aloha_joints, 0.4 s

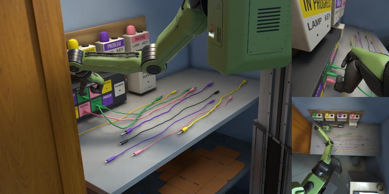R joints 22 41 70 -107 139, 424 -596 949, 23 -30 -93, -88 -47 -7, 15, tips 17 26 107, 17 68 108, 6 44 75, -10 40 66. Torso joints 808. Base. Camera 480 805 1455, -19 -91 -36, -97 23 -6
[0.377, 0.719, 1.221, -1.872, 2.421, 0.15, 0.017, 0.026, 0.107, 0.017, 0.068, 0.108, 0.006, 0.044, 0.075, -0.010, 0.040, 0.066, 0.808, 0.000, 0.000, 0.000]

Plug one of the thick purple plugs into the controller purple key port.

[0.336, 0.726, 1.309, -1.938, 2.436, 0.14, 0.017, 0.026, 0.107, 0.017, 0.068, 0.107, 0.006, 0.043, 0.074, -0.010, 0.040, 0.066, 0.808, 0.000, 0.000, 0.000]
